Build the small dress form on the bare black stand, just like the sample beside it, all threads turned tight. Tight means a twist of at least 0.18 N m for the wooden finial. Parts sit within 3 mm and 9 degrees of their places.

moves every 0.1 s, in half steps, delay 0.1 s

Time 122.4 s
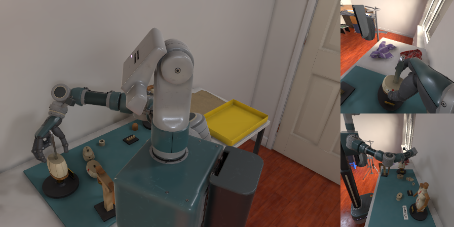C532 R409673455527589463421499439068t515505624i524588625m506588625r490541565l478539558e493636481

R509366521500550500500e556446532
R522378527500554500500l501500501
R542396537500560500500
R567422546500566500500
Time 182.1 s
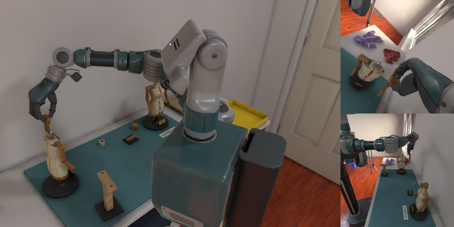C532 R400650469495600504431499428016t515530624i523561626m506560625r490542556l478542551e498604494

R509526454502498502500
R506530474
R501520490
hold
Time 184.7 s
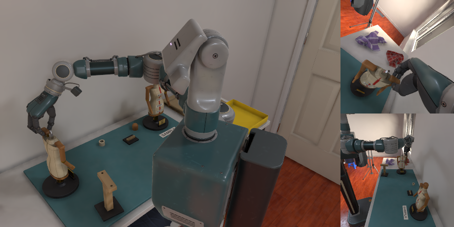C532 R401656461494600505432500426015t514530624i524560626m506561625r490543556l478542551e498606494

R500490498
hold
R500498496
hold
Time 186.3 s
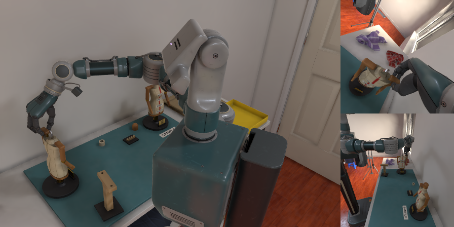C532 R400657462492600506435500424016t515530624i524561626m506561625r490543556l478542551e498607494

R502506496
R502508498500502500500
R502510498
R502510498500502498500
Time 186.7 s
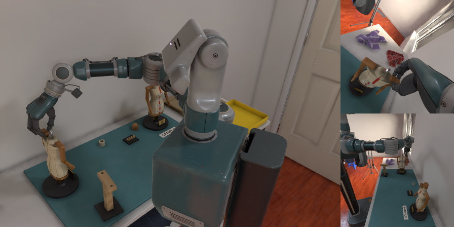C532 R400659462492600506434500425016t515530624i524561626m506561625r490543556l478542551e498608494

R502506498
R502502496500502500500
R502498496500500500500
hold
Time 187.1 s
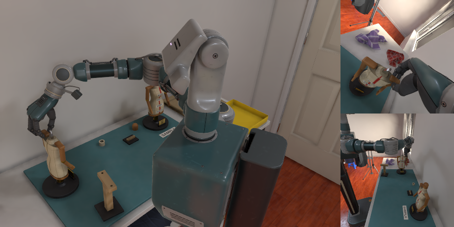C532 R401659462493600506433500426016t515530624i524561626m506561625r490543556l478542551e498608494

Rm499495499
hold
hold
hold
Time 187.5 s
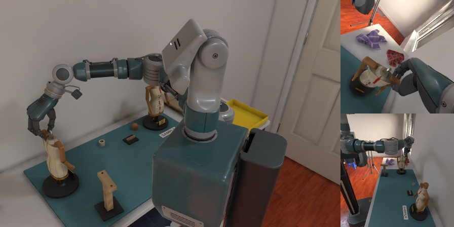C532 R401659462493600506433500425016t515530624i524561626m506561626r490543556l478542551e498608494

Rt501508498i499496499m500497499
Rt500501500i500499500m500499500
Rt500499500i500501500m500501500
Rt500498500i500502500m500502500
Rt500498500i500502500m500503500
Rt500498500i500503500m500503500
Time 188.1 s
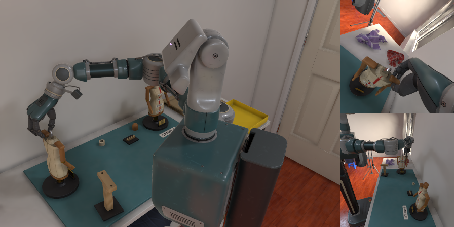C532 R401659462493600506434500425020t515528624i524563626m506563626r490543556l478542551e498608494

R500500498t500493500i500509500m500509500r500499502l500499501
Rt500488500i500513499m500513499r500498506l501498505
Ri499512499m500512499r500499504l500498504
Rr500497504l501498504
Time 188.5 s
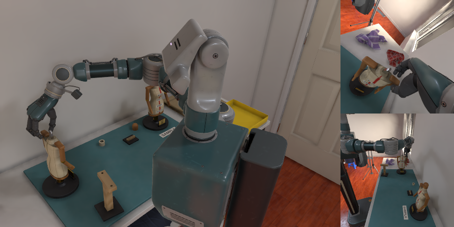C532 R401660462493600506433500425034t514522624i524571626m506571626r490542558l478541552e497608494

Rr500499505l500499505
Rm501501500
R502490500500504500500
R504472506500512500500r500500502
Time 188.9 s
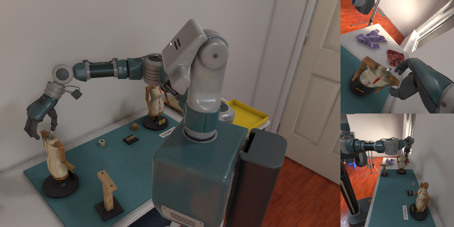C532 R401660462493600506433500425048t514515624i523578625m506578625r490540564l478539558e497608494

R508460525500526500500
R517462551498540498500
R525480574496552498500e549474521
R535510588496560500500
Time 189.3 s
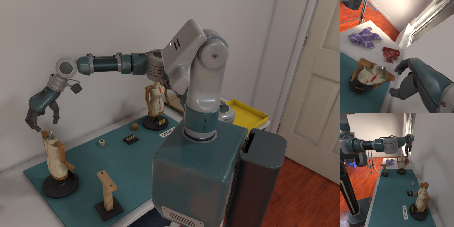C532 R402653468495600506422500438048t514515624i523578625m507578625r490540566l478539559e502604496

R544538591498564500500
R553562587496562500500
R555576582496560500500
R557586578496558500500e555520517
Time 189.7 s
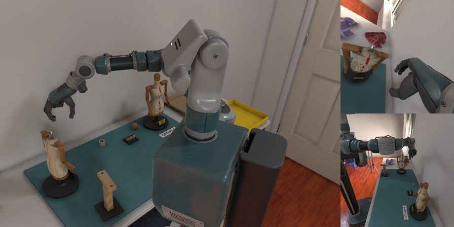C532 R412662489499600504401499483048t514515624i523578625m507578625r490540566l478539559e519604503

R557588576498556500500e547520513
R559590574498554500500e541526511
R560592570498554502500e534530508
R558592568498556502500e530538508
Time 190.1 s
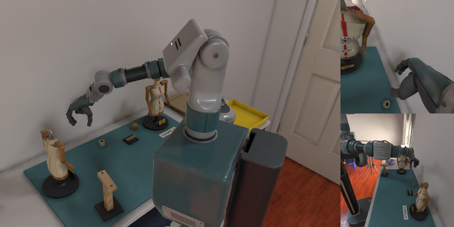C532 R423679504500600502402500519048t514515624i523578625m507578625r490540566l478539559e526608505

R554592560498552502500e520540503
R545588551498546502500
R532574534500534502500
R517552517500522500500
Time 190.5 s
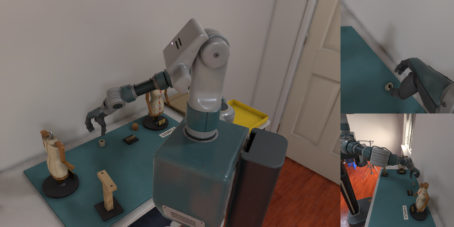C532 R435700518500600500417500556048t514515624i523578625m507578625r490540566l478539559e531617506

R508532504500512500500
hold
R502502498
hold
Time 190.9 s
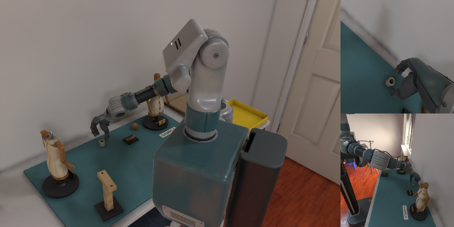C532 R437706520500600500421500562048t514515624i523578625m507578625r490540566l478539559e530619506

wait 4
R500496496
hold
hold
R500498498
hold
R500500498t501503500i500498500m500498500
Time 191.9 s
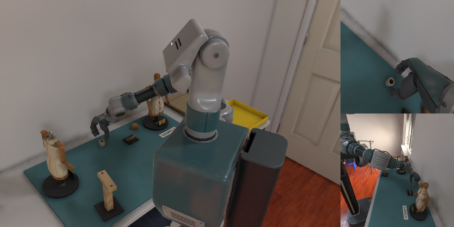C532 R437706520500600500421500562048t514515624i523578625m507578625r490540566l478539559e530619506

R502518496t501505500i500496500m500495500
R502538496
R502540496t500505500i500496500m500495500
R502530498t500504500i500496500m500495500
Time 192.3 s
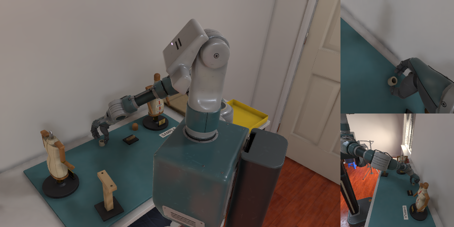C532 R437711519500600500421500562040t515519624i523574625m507574625r490540566l478539559e529621505

R502514496t500504500i500496500m500495500
Rt500504500i500496500m500495500
Rt500504500i500496500m500495500
Rt500504500i500496500m500495500
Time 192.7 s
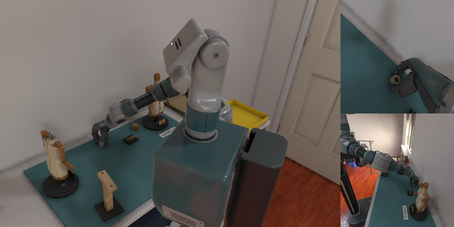C532 R437714519500600500421500562029t515524624i523569625m507567625r490540566l478539559e528623505

R500500498t500504500i500496500m500495500
Rt500505500i500496500m500495500
Rt500505500i500496500m500495500
Rt499500500i500496501m499500500
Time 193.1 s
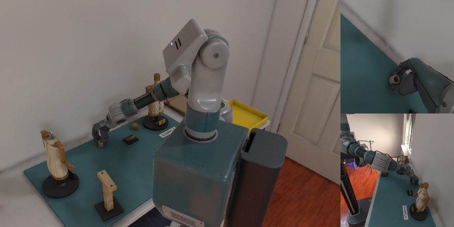C532 R437714520500600500421500562021t515528625i524565625m507562626r490540566l478539559e528623505

Rt500505499i500499500m500498499
Rt501511497i499497499m500495498r500501498l501501498
Rt501514496i499496498m500494497r500500497
Rt501510497i499496498m500495498l501501497
